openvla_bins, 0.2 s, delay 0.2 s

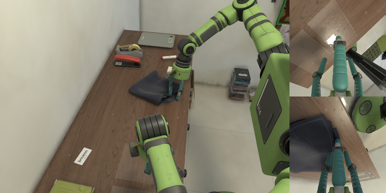R 146 -13 1171, -13 85 51, 96 24 -15, 40. L 29 189 760, 5 50 87, 37 -82 44, 75. Camera 769, 1 -76 -65

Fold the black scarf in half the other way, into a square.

127 130 126 132 120 118 140 128 128 128 128 128 128 188
